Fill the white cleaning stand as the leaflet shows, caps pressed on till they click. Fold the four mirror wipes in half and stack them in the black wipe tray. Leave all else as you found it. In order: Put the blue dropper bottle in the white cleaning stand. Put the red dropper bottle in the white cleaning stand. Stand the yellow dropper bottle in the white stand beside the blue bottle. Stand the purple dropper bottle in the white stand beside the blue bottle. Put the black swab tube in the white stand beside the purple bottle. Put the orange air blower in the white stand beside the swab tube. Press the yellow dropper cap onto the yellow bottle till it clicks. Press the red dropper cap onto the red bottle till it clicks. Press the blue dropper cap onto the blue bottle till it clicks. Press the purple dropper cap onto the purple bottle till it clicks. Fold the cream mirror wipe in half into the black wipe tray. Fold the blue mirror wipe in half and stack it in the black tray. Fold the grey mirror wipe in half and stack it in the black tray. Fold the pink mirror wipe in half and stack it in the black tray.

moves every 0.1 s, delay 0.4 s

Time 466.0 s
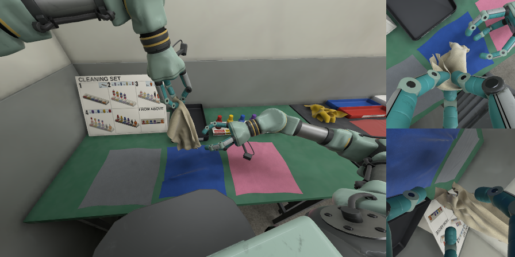C543 R516596332409541494459409497071t500456647i538522646m463522647e628572297 L489553336520598509598480499001t500509646i507495645m492495644e421507290 E483543

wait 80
R498499499
R496500499
R493502499
R491503499
R489503498
R488503498
R487504499
R487504499
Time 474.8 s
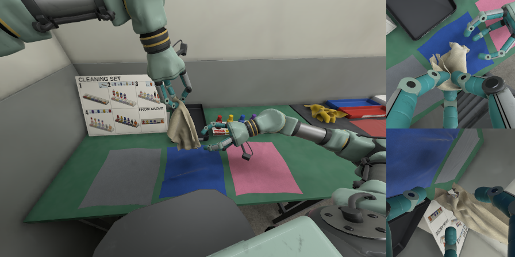C543 R514597332409541494459409497071t500456647i538522646m463522647e627573298 L489553336520598509598480499001t500509646i507495645m492495644e421507290 E483543

R488504499
R488504498
R489503498
R490503499
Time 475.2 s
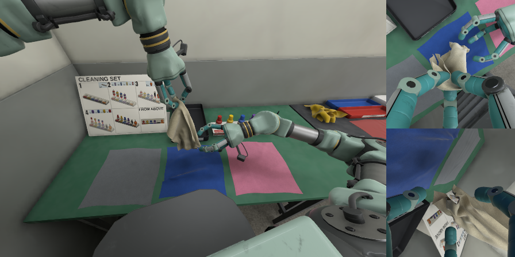C543 R510599332409541494459409497071t500456647i538522646m463522647e624576300 L489553336520598509598480499001t500509646i507495645m492495644e421507290 E483543

R492502499
R494501499
hold
hold
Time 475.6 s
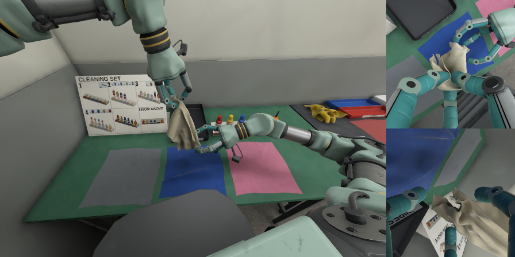C543 R506600332409541493459409497071t500456647i538522646m463522647e622579303 L489553336520598509598480499001t500509646i507495645m492495644e421507290 E483543

hold
hold
hold
hold
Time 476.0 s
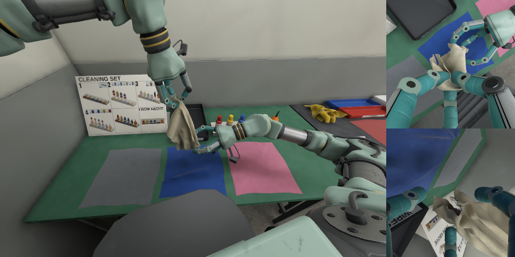C543 R505601332409541494459409497071t500456647i538522646m463522647e621579303 L489553336520598509598480499001t500509646i507495645m492495644e421507290 E483543

hold
hold
hold
hold
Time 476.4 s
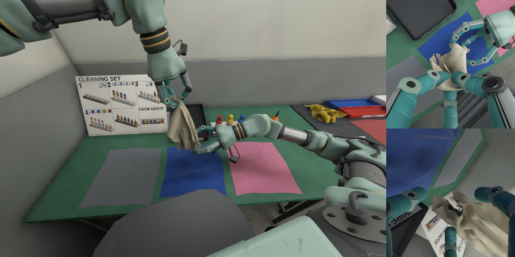C543 R505601332409541494459409497071t500456647i538522646m463522647e621579304 L489553336520598509598480499001t500509646i507495645m492495644e421507290 E483543

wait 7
Rt500501500i499500500m501499500
Rt500505500i496498500m505497500
R499497499
Rt500505500i496497500m505497500
R498496499t500505500i496497500m505497500
R498496498t500505500i496497500m505497500
R498496498t500505500i496498500m505497500
R498496498t500505500i496498500m505497500
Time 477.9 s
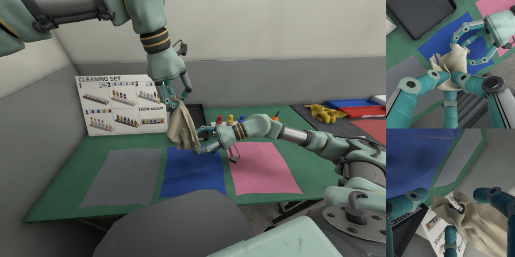C543 R505601332409541494459409497063t500460647i535520647m466519647e621579304 L489553336520598509598480499001t500509646i507495645m492495644e421507290 E483543

Rt500505500i496498500m505497500
R498496499t500505500i496498500m505497500
Rt500505500i496498500m505497500
R498496499t500505500i496498500m505497500
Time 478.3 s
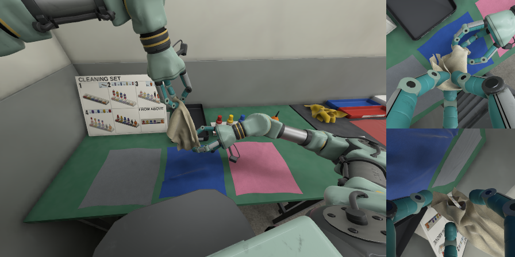C543 R505600332409541494459409497051t500466647i530517646m472516647e621579304 L489553336520598509598480499001t500509646i507495645m492495644e421507290 E483543

Rt500505500i496498500m505497500
R498496498t500505500i496498500m505497500
Rt500505500i496498500m505497500
R498496498t500505500i496497500m505497500
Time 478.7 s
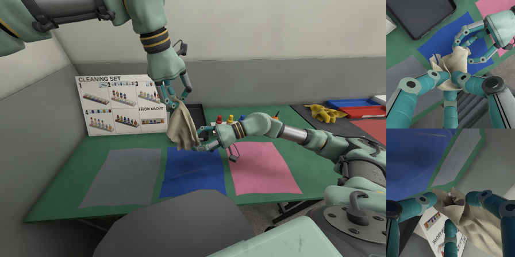C543 R504599332409541494459409497039t500473647i526515646m478513647e621579304 L489553336520598509598480499001t500509646i507495645m492495644e421507290 E483543

R498496499t500505500i496497500m505497500
Rt500505500i496497500m505497499
R499496499t500505500i496498500m506497499
R499496499t500505500i496498500m505497500
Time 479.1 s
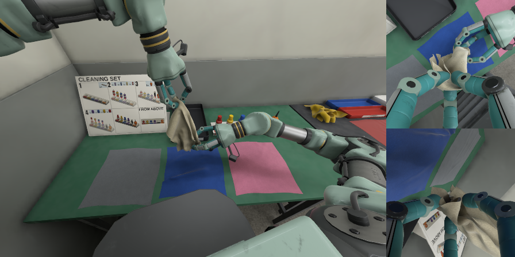C543 R504598332409541494459409497027t500479647i521512647m484510647e620579305 L489553336520598509598480499001t500509646i507495645m492495644e421507290 E483543

Rt500505500i496498500m504497500
Rt500505500i496498500m504497500
R499498498t500505500i495497500m505497500
Rt500506500i495497500m505497500
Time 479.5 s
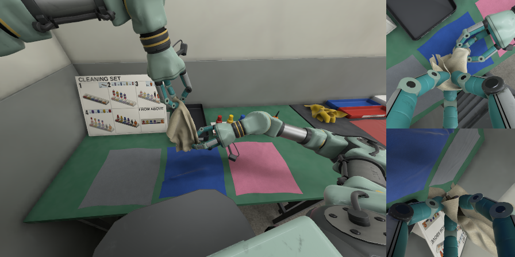C543 R504598332409541494459409497015t500485647i517509647m490506647e620579305 L489553336520598509598480499001t500509646i507495645m492495644e421507290 E483543

Rt500506499i495497499m506497499
R499499499t500508498i494497499
Rt500503498i495497499m503497498
Ri494496499
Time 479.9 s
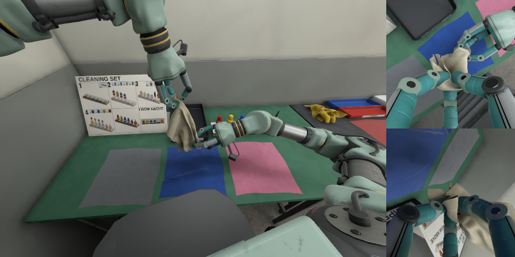C543 R504597332409541494459409497006t500490648i512507647m493504648e620579305 L489553336520598509598480499001t500509646i507495645m492495644e421507290 E483543

Ri494496499
Rt500505498i497498498m506496497
Rt500515493i485491490m518490489
Rt500524486i474485479m529483477
